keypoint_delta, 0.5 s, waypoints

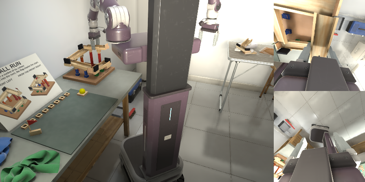R 467 384 1252, 0 100 0, 69 0 -72, 94. L -330 490 1482, -1 100 0, 38 0 93, 55. Base. Camera 690, 0 52 85, 100 0 0

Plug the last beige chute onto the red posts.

R500500500499500499500500500 L500508497496500493504500511 B500500500
